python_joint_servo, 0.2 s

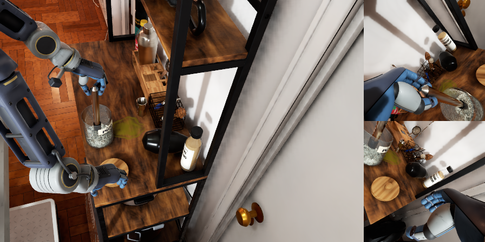R joints -40 25 -56 146 -65 -40 45, 559 -135 161, 0 0 -100, 94 33 0, 53, tips 12 7 105, 18 72 105, 4 72 105, -11 73 103. L joints -3 2 -5 140 21 1 -22, 582 130 247, 0 1 -100, -100 -1 0, 15, tips 13 -23 104, 18 -52 106, 4 -50 105, -10 -44 102. Torso joints 615. Camera 538 -520 916, 30 56 -77, 94 -33 12
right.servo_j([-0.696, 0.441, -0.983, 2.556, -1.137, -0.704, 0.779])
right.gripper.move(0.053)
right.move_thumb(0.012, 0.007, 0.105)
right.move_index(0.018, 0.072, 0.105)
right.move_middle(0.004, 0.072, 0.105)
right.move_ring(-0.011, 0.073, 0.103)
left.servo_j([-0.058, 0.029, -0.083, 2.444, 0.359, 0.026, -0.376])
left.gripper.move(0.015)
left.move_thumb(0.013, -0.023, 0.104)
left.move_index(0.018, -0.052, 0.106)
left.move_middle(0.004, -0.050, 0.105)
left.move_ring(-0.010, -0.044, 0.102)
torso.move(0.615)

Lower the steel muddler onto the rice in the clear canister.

right.servo_j([-0.695, 0.443, -0.982, 2.556, -1.135, -0.706, 0.778])
right.move_thumb(0.013, 0.006, 0.104)
right.move_index(0.018, 0.073, 0.105)
left.servo_j([0.204, 0.051, 0.181, 2.455, 0.379, -0.008, -0.400])
left.gripper.move(0.001)
left.move_thumb(0.016, -0.040, 0.099)
left.move_index(0.017, -0.037, 0.100)
left.move_middle(0.003, -0.046, 0.104)
